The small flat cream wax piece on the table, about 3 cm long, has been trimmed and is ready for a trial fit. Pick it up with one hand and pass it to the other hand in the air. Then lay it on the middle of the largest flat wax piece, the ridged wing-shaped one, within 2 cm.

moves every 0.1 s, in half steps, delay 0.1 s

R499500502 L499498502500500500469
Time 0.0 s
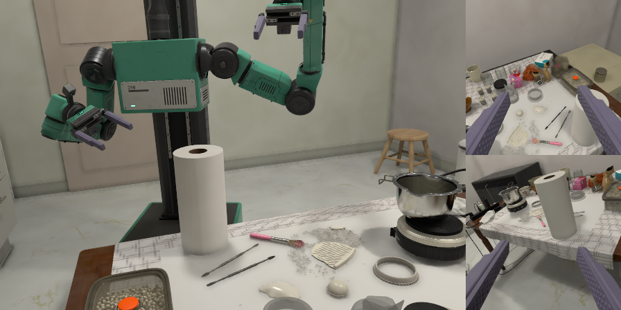C517 R427550474580525445440538430080e380562573 L526494452479536409402497521080e551538531

L504514498503500500500
L512540491510500497500
R500498500 L519564485515498497500
L525578481518498496500
L526588480521498496500
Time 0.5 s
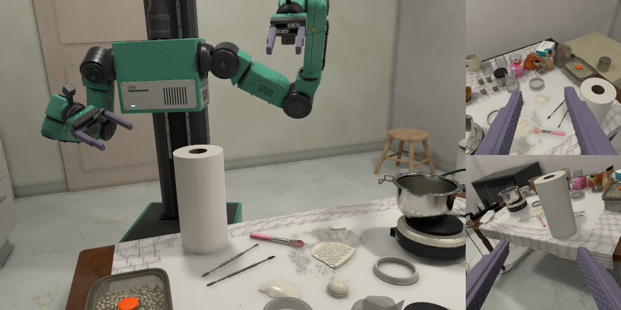C517 R427550474580525445440538430080e380562573 L529504449480543412402497520049e549541533

L530592478522496494500
L531594479522496494500
L531596479524496495500
L531596479524496495500
L531594479524498495500
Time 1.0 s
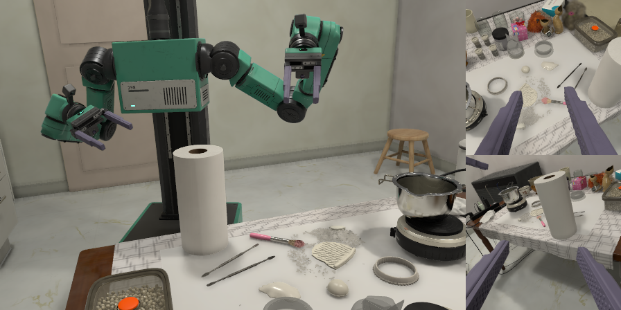C517 R427549474580525445440538430080e380562573 L537530443485562423402497517049e546545538

L531594479522498494500
L533594480522496494500
L533594480522496494500
L531592479522496494500
L530592480522496494500
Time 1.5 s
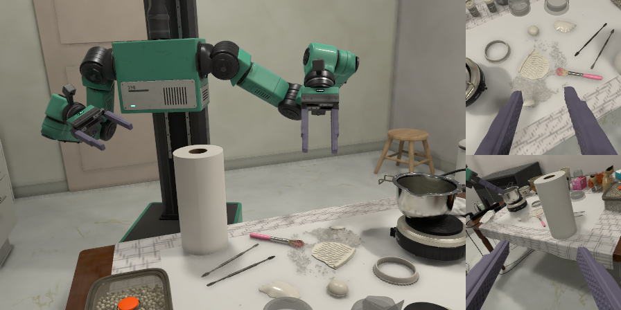C517 R427550474580525445440538430080e380562573 L546557437489577438401498515049e548543538

L530590480522496494500
L527584481521498496500
L523574483518498496500
L518560486514498495500
L512548491511498496500
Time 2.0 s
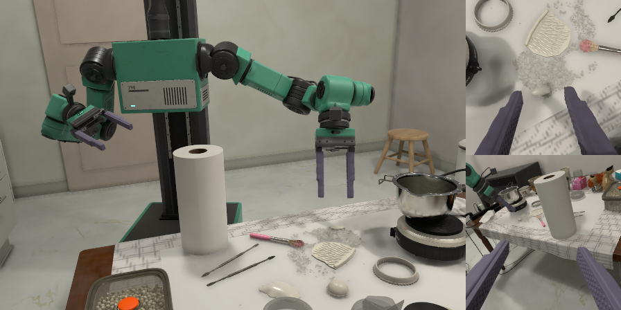C517 R427550474580525445439538430080e380562573 L554580432493589454401499512049e551538531

L506530495507498498500
hold
hold
hold
hold
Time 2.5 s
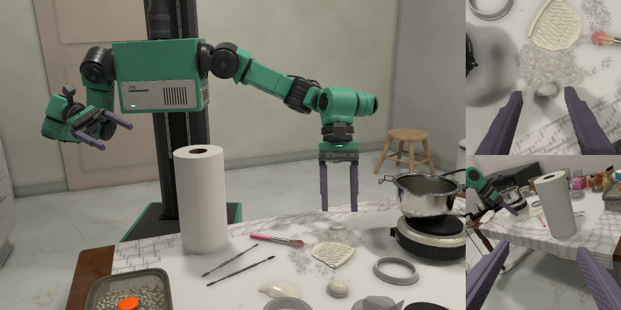C517 R427550474580525445440538430080e380562573 L555586430495591458401500511049e551537527

hold
hold
L496496502
hold
L497496500
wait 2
L498512496
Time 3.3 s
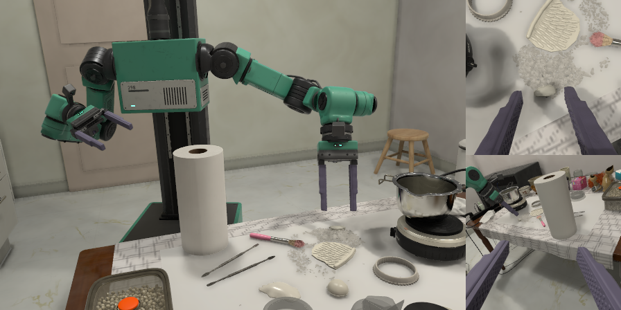C517 R427550474580525445440538430080e380562573 L554586430495591458401500511049e551537527

L496528492500498500500
L496532492
L498528493
L501524496
L500516497
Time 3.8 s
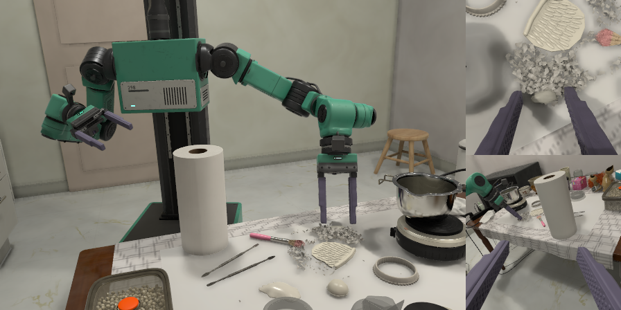C517 R427550474580525445440538430080e380562573 L554593428495591458401500511049e550539525

L498508499
hold
hold
L499498502500498500497
L499498502500498500496
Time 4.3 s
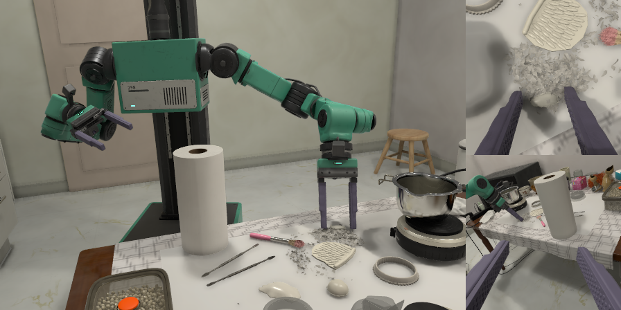C517 R427550474580525445440538430080e380562573 L554595428495591458401500510049e549540525

hold
L499496502500500500497
hold
L500498500498500499497
hold
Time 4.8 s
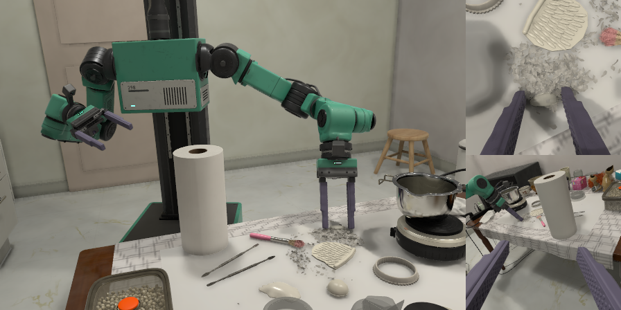C517 R427550474580525445440538430080e380562573 L554595428496591458400500510039e549540525

L499498502500500500497
hold
L499498502500500500497
hold
L500496500500500500497
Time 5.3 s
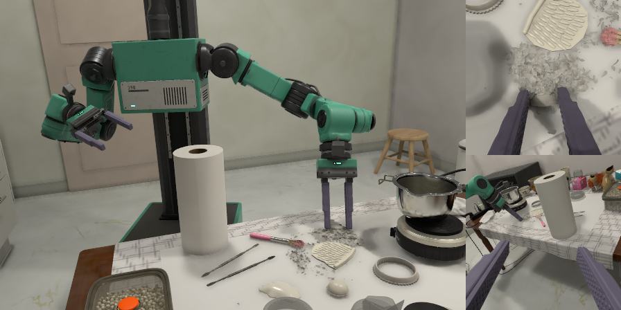C517 R427550474580525445440538430080e380562573 L554595428496591458400500510033e549540525

hold
L499498502500500500497
hold
hold
L500496500500500500496
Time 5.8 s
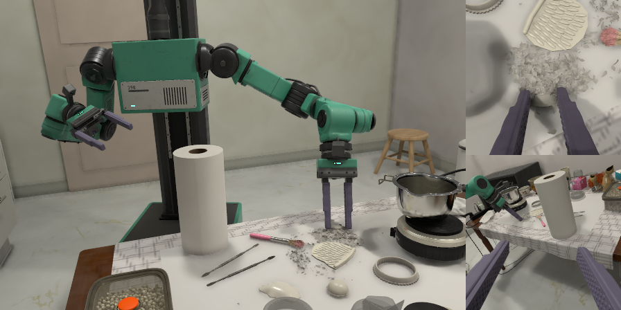C517 R427550474580525445440538430080e380562573 L554595428496591458400500510031e549540525

L500498500500500500508
L499498502
hold
hold
hold
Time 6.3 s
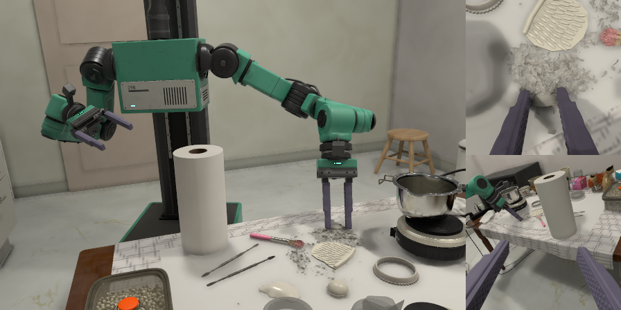C517 R427550474580525445440538430080e380562573 L554595428496591458400500510031e549540525

hold
hold
L502498501
hold
hold
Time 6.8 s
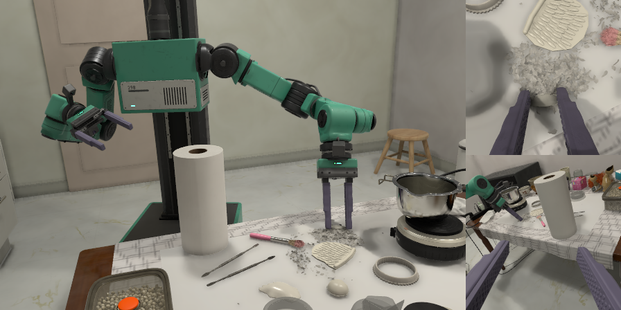C517 R427550474580525445440538430080e380562573 L554595428496591458400500510031e549540525

hold
hold
hold
L492482504498494499500
L481466505498484499500
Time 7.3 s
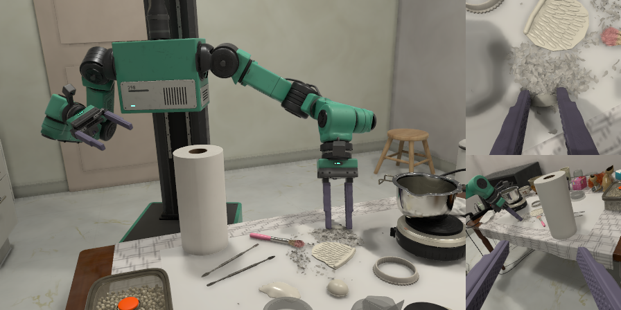C517 R427550474580525445440538430080e380562573 L553594428496590458400500508031e549540525

L467464507501474498500
L454470510503466500500
L445476513500462500500e498502499
L441484515500462500500e493510492
L439490514500462500500
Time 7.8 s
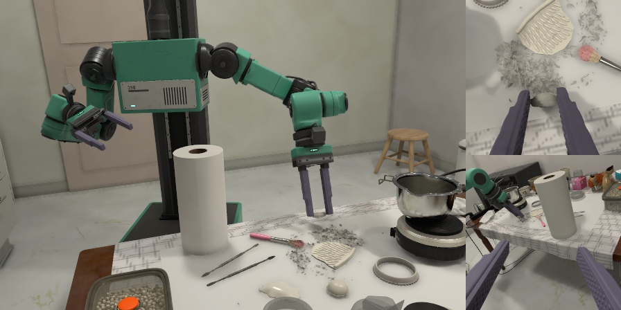C517 R427550474580525445440538430080e380562573 L543587430509591458402501481031e550538526

L439496514500462500500
L439500514500462500500
L439504514502462501500
L441508515500460500500
L441514515500460500500e472522461
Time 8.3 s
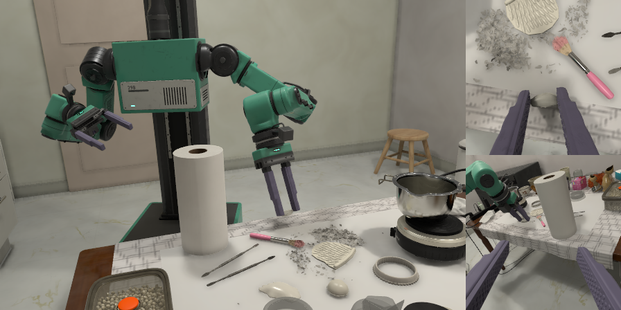C517 R427550474580525445440538430080e380562573 L526587433522591464415500448031e546543520

L447520513500464500500e476512462
R503500500500500500469 L459524511500470500500e479510469
R523508493499500504500 L473524509500480500500e485508481
R546518483498500509500 L485522506500490500500e493502492
R565526474499498512500 L493516502e500496497
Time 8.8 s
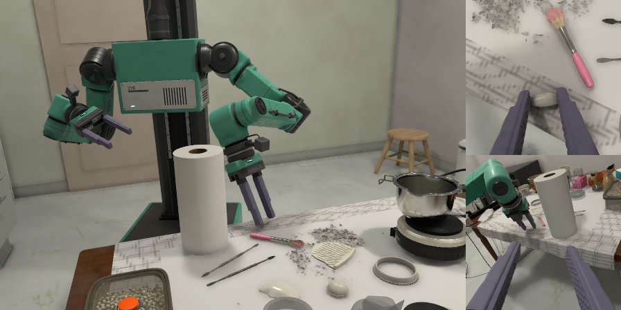C517 R431551472579527445439536430049e380563572 L515593436532590471432501427031e540547511

R577530469499498514500 L499508502499500502512e504494498
R584534466499498517500 Le504496498
R590534465499500517500e533526437 L502502501500500500500
R590534465499500517500e546522440
R590532465499498517500e552518439 L500498500
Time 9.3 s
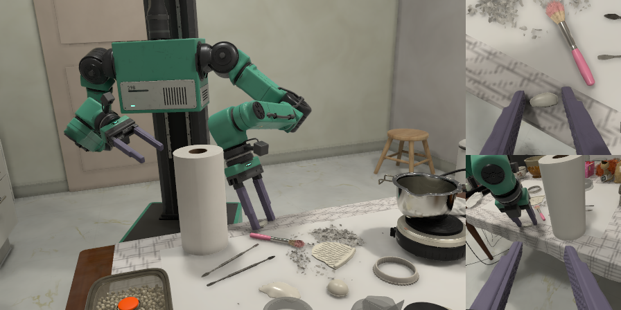C517 R453560463575537445435527429049e384569558 L515595436531590471432500426043e540546511

R591532464499498517500e555514439 L502486501500502500500e508486493
R591532464499498517500e558508441 L503472500502506501500e517472491
R590532465498498516500e561502444 L504464498503518502500
R590532465498500516500e563496448 L505464496502530504500
R592532465499500517500e560490445 L508466496502536507500
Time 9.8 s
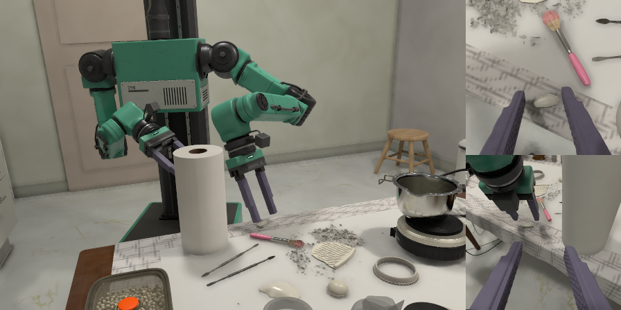C517 R477569453570548446433516427049e399572542 L515589436528591470426500433043e543541510

R586528467499498514500e536484430 L509470495504536505500
R553516480498498509500e489486426 L505482496500522503500
Re449488428 L501492498500508500500
R497500500e435482430
Re438472432
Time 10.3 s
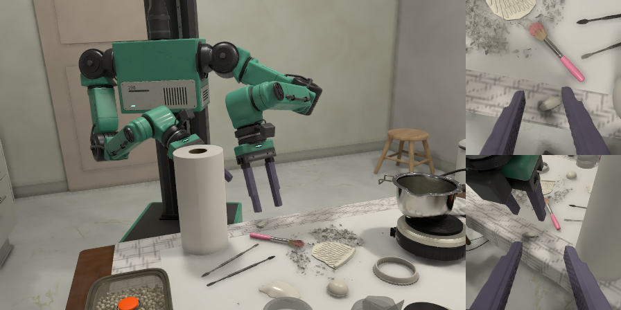C517 R492574448565553446432509427049e402569525 L517585435518592466413499450043e549535513

Re446464433
Re451458432
Re457452434
Re463446436 L499498502
R499498502e469440441
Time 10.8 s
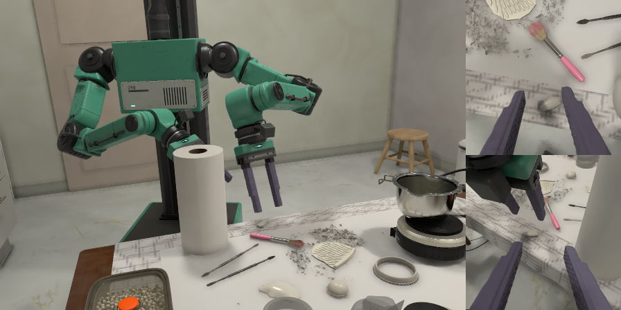C517 R492574448565553446432509427049e387559507 L517585435519592466413499450043e549535513

R499498502502500501500e477436445
Re483432447
Re487430452
Re493428457
R500500500e500426460 L499496502499500502497
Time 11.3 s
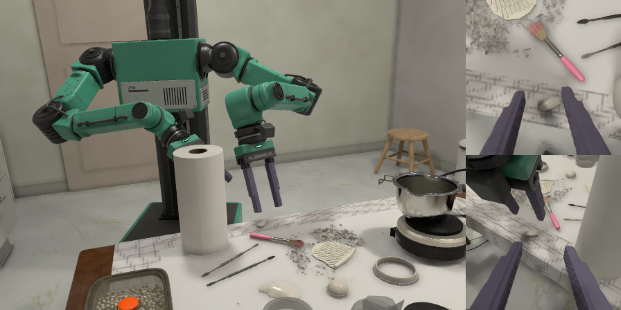C517 R492574448565553446432509427049e381542493 L517585435519592466413499450043e549535513

R525510491501500506500e534444466 L504490501500512503496
R561524476500500510500e579474475 L512482497502526504500
R578532471499498514500 L516478495504536505497
R570532471499498514500 L518478493504538505500
R554530476499498512500 L518478493504538505497
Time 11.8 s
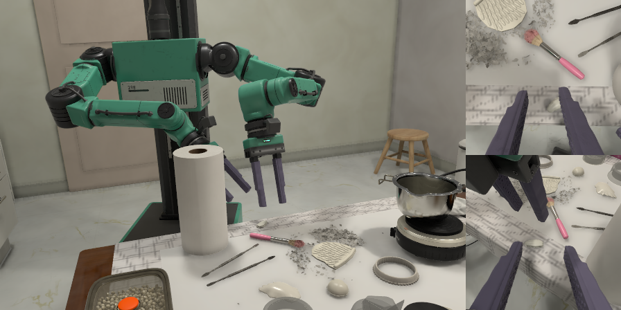C517 R504580442561558446432504427049e395530485 L520581434509593465405497468036e552530516

R538528484500498507500 L518480493502538507500
R522518491499500504500 L512486497501528506497
R508506499 L506492499
R500500503500500500500 L499496502500502500497
hold
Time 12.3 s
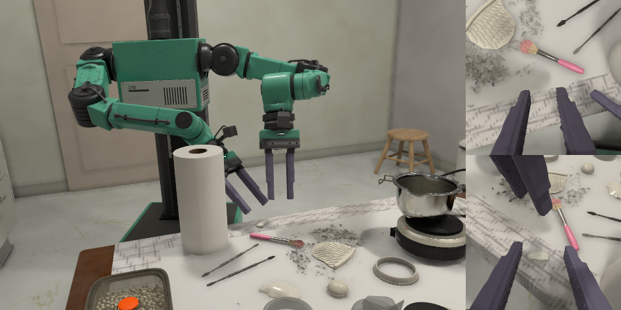C517 R512585439558561446432500427049e408531486 L523578432497594466401494491027e554524519

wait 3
L500500503
hold
L499498502
hold
hold
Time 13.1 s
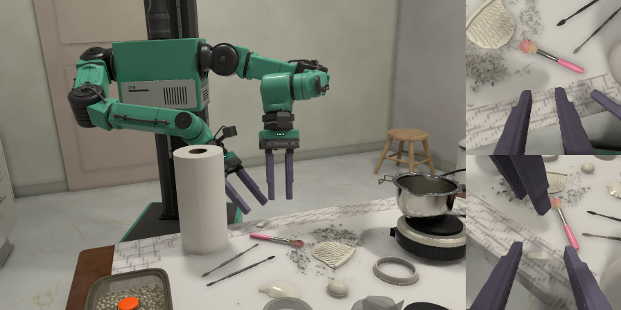C517 R511586439558561446432500427049e408531486 L523578433498594466401494491027e554524519

R506512502500502500500 L508492499502516501500
R513526500 L518486496502532504500
R514528498500502500500 L524484495504538505500
R511526496500504500500 L524486495504538505500
R506522495 L522486494502538504500
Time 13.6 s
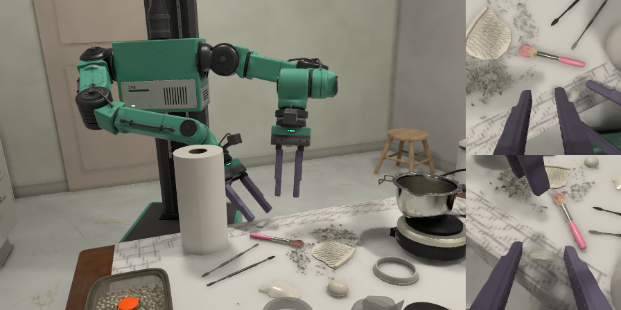C517 R514591438557562446431500428049e412533488 L527576432488595470401491513027e555523519

R505516496 L521488496502536504500
L513492500502522504500
R500500500
L499496502498502499500
R499498502498502499497
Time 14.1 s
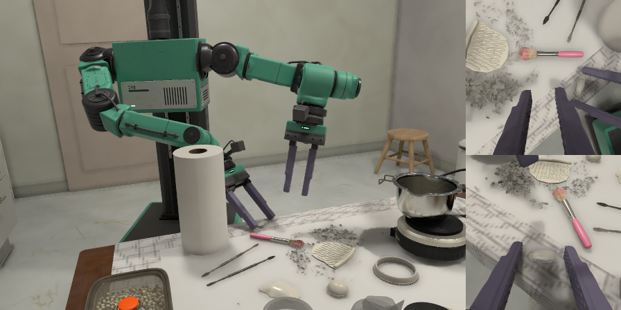C517 R515594437556562445430500428049e415534490 L531575431479595475406488532027e554525517

R499498502500502500496
R499498502500500500500
R499496502500500500497
hold
R499498502500500500497
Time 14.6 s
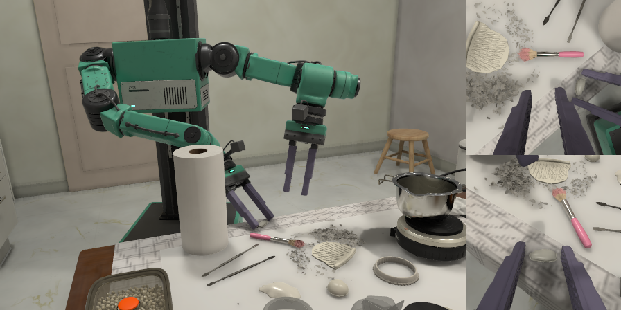C517 R515594437556562445430500429042e415535490 L531575431480595474406489533027e554525517

R499498502
R499498502500500500497
hold
R499498502498500499497
hold
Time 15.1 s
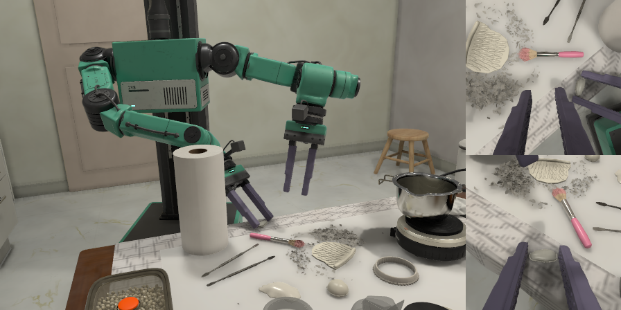C517 R515594437556562445430500429033e415534490 L531575431480595474406489533027e554525517

R499498502500500500497
hold
hold
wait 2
R498476503497490508500 L487500507502506501500
R499454504495480514500 L475500513502512501500
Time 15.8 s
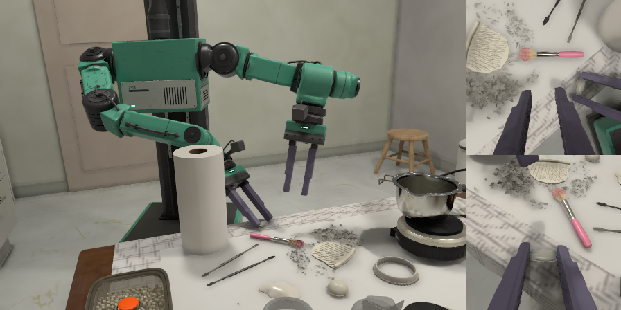C517 R515594437556562445430500429031e415535490 L531575431480595474406489533027e554525517

R499446504494474518500 L469500517502514501500
R499446504494472521500 L471500518502514501500
R499450504493474522500 L473500515500512503500
R499456504494476518500 L479500511500510503500
R499472504497484510500 L487500507
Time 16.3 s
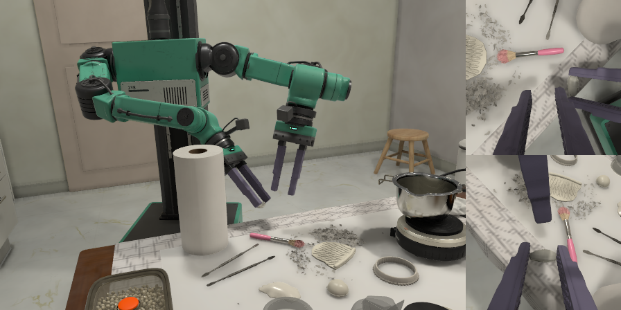C517 R515581438556568453448485416031e413525486 L524575434476594478411487543027e554525517

R497488500 L495498504
hold
hold
hold
hold
L484496508
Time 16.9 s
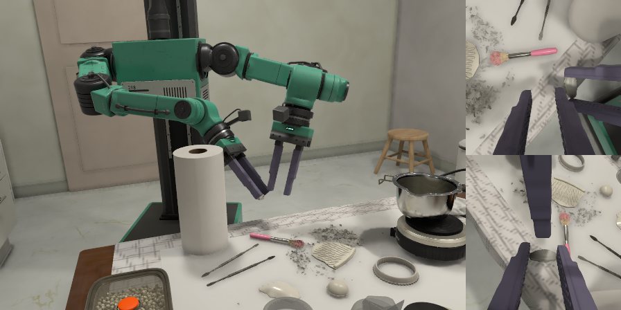C517 R515578438556570456455482413031e413524485 L522575435474594479412486545027e554525517

L469496514
L466498514
L469500514
L474506510
L479512504500498500500
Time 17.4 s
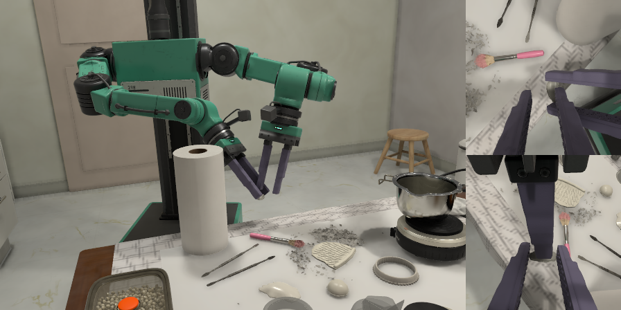C517 R515578438556570456455482413031e413524485 L516575437475594479412486545027e554525518

L484514501
L491514498
L497508500
L499502502
hold
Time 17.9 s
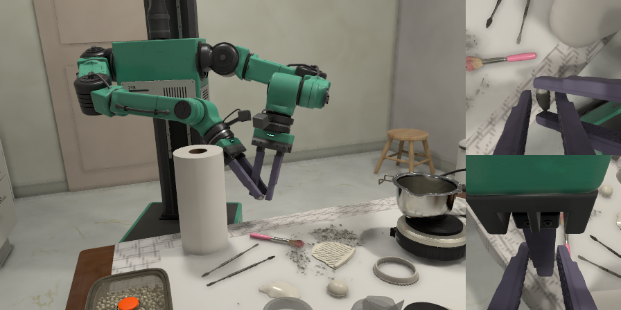C517 R515578438556570456455482413031e413524485 L513579437475594479412486545027e553527517

L499498502501500498497
L499498502501500498496
L499498502500500500500
L499498502500500500497
hold
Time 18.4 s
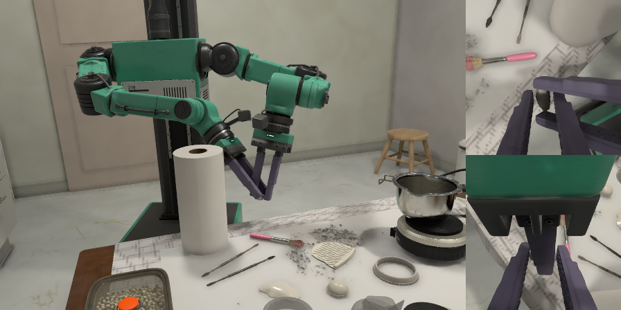C517 R515578438556570456455482413031e413524485 L513579437475595479411486544023e553527517

L499498502500500500497
hold
L500498503500500500497
hold
L499498502500500500497
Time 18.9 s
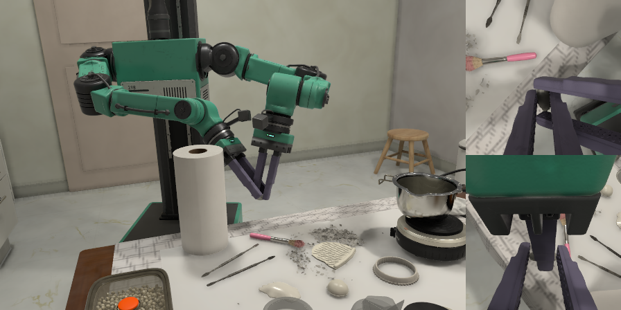C517 R515578438556570456455482413031e413524485 L513579437475595479411486544014e553527517

hold
hold
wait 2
R499498502499500502518
hold
hold
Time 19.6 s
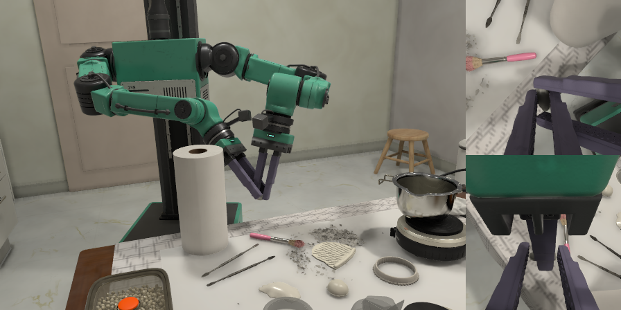C517 R515578438556571456455481413048e413523485 L513579437475595480412486544014e553528517

hold
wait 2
R491488508 L512498494
R481476515 L527498485500498500500
R470470520 L537498478500492497500
R461470521 L543498470502484494500
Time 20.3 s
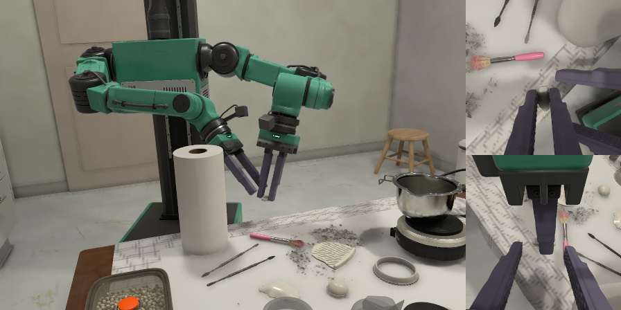C517 R512575440556570456455481413049e411522484 L517579435475595480411486543014e552528516

R455476519 L549500459503478492500
R455480516 L554504453503476492500
R462486514 L560508445503472490500
R471488511 L563512438503470490500
R484494505 L560516435503470490500
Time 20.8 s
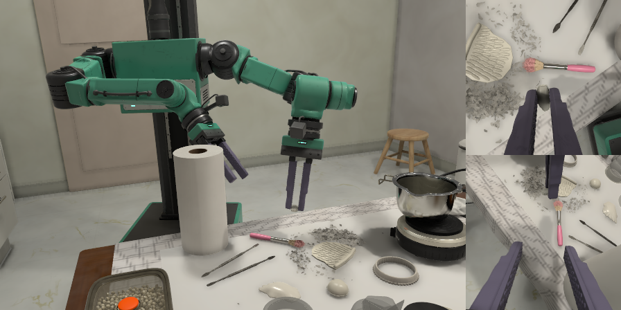C517 R502570444556570456455481413049e398519482 L531581422486597479403491522014e548531508

L555520439503470490500
L547524445503472490500
L538528454502476491500
L528530466500482493500
L520532477500486493500
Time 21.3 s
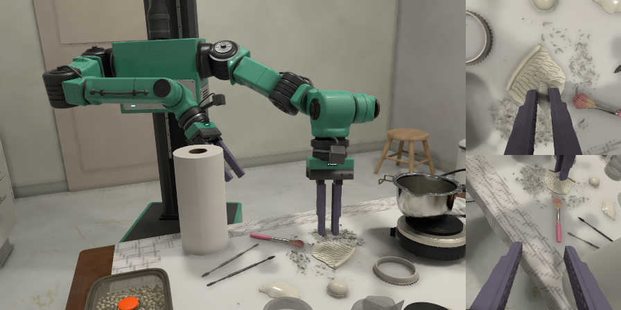C517 R501569444556571456455481413049e396518482 L544588407497598481400497498014e537530492

L511528486499492494500
L505522494498496496500
L502516497
L500512500
hold
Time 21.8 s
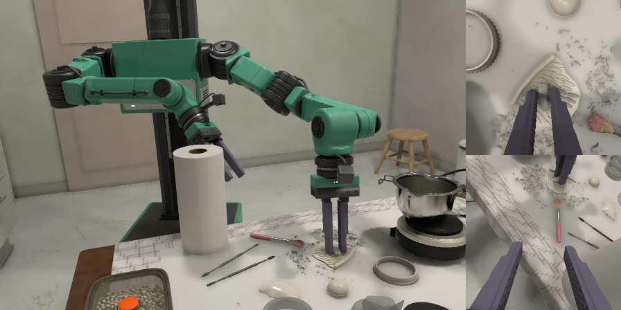C517 R501569444556571456455481413049e396518482 L546594404501598481400500493014e532529487

hold
hold
hold
R499498502
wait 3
L499502502500500500509
L499500502
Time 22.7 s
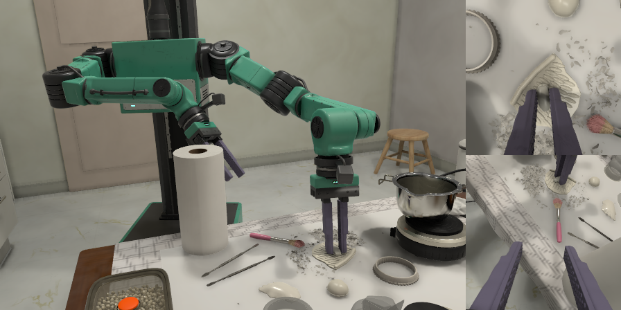C517 R501569445556571456455481413049e396518482 L546594404502598481400500493014e532529487

hold
hold
hold
L499490504
L499478504
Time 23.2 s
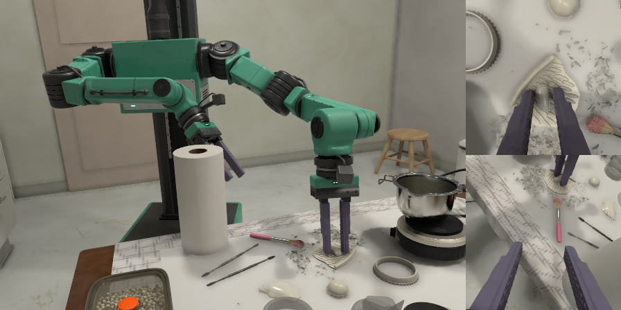C517 R501569444556571456455481413049e396518482 L546594404502598481400500493023e532529487

L502460507492500501500
L503446510483500499516
L507442520478500499500
L508444529476500499500e555508573
Re501492498 L506452532477500497500
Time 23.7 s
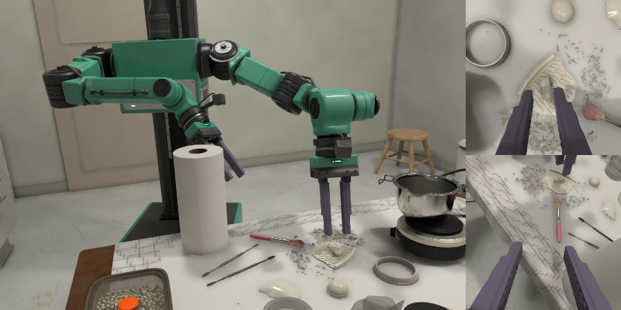C517 R501569444556571456455481413049e396518482 L547584406502596471400500493037e541530496

L504462531481500498500
L501476521490500500500
hold
hold
hold
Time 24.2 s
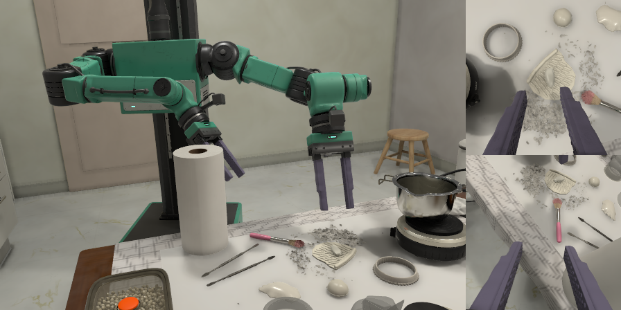C517 R501569444556571456455481413049e396517482 L548576412504591458400501493039e550529510

hold
hold
hold
hold
hold
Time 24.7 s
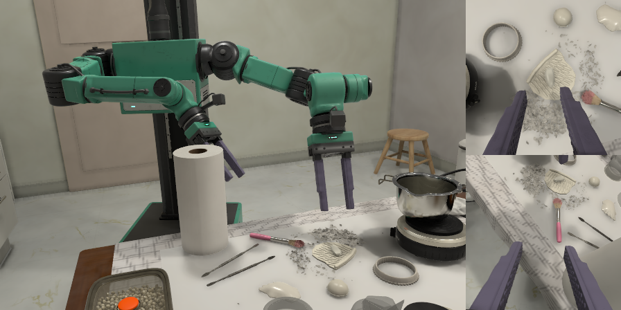C517 R501569444556571456455481413049e396517482 L549576412503591458400500493039e550529509

hold
hold
hold
hold
hold
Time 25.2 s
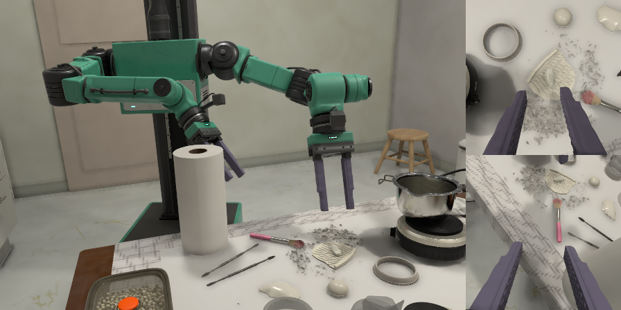C517 R501569444556571456455481413049e397517482 L549576412503591458400500493039e550529509

done
